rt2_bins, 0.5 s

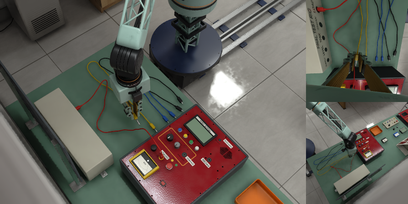R 810 506 117, 0 4 -100, -98 18 0, 12. Base. Camera 1180 1069 1356, -32 -39 -87, -78 63 1

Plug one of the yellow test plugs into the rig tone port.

0 145 107 136 128 128 58 255 128 128 128
